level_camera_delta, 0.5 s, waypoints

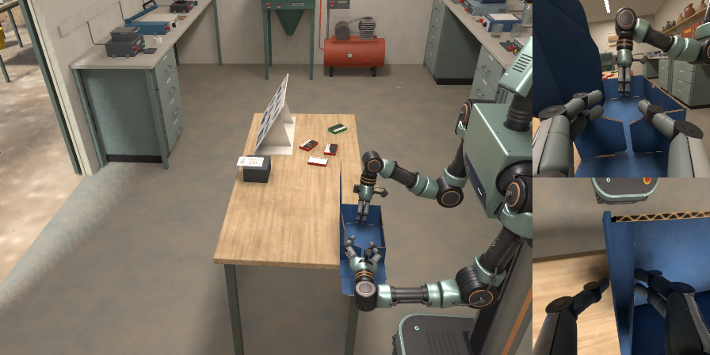R 328 1130 1367, -15 97 -17, -13 -19 -97, 33, tips 0 -25 145, 12 25 147, -12 25 146. L 296 1072 1154, 13 -1 99, 98 17 -13, 48, tips 0 32 145, 12 -34 147, -12 -32 146. Base. Camera 1955, -2 56 83, 100 4 0

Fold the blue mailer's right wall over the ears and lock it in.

R500502506497500500491t500509500i500498499m500501500 L500509498499500498503t500502500i500501500m500499500 B500500500
